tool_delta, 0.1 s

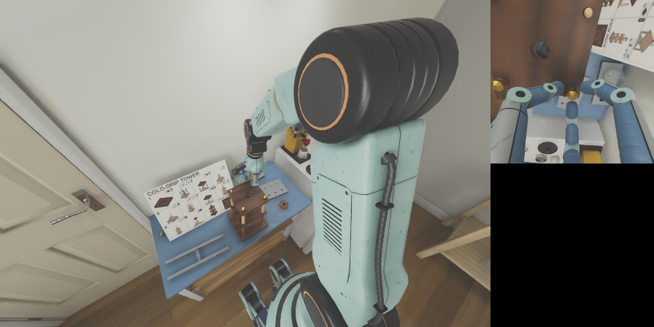R 27 547 427, -5 100 1, -19 -2 98, 27, tips 0 -22 146, 19 11 146, -19 10 146. Base. Camera 811, 0 73 69, 100 0 0

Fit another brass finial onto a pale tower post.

R506500474499499499473t500522489i472484482m528484482 B500500500
